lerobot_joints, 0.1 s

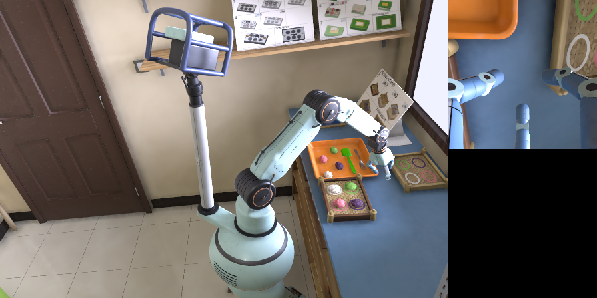R joints 24 41 88 2 28 53, 571 -264 97, 27 -15 -95, 18 -96 20, 51, tips 0 -34 146, 30 17 146, -29 17 146. Torso joints 296. Base. Camera -710 -619 1181, 55 60 -58, 66 -74 -14
{"j1.pos": 23.6, "j2.pos": 40.8, "j3.pos": 88.2, "j4.pos": 1.6, "j5.pos": 27.5, "j6.pos": 53.4, "grip.pos": 36, "thumb_x.pos": 0.0, "thumb_y.pos": -33.5, "thumb_z.pos": 146.1, "index_x.pos": 29.5, "index_y.pos": 16.9, "index_z.pos": 146.1, "middle_x.pos": -28.9, "middle_y.pos": 17.0, "middle_z.pos": 146.4, "t1.pos": 296.0, "forward.pos": 0.0, "left.pos": 0.0, "turn_left.pos": 0.0}

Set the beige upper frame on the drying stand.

{"j1.pos": 22.2, "j2.pos": 42.9, "j3.pos": 84.2, "j4.pos": -3.8, "j5.pos": 26.9, "j6.pos": 68.0, "grip.pos": 36, "thumb_x.pos": 0.0, "thumb_y.pos": -32.7, "thumb_z.pos": 146.2, "index_x.pos": 29.8, "index_y.pos": 17.2, "index_z.pos": 146.1, "middle_x.pos": -29.3, "middle_y.pos": 17.0, "middle_z.pos": 146.3, "t1.pos": 296.0, "forward.pos": -0.1, "left.pos": 0.0, "turn_left.pos": 0.0}
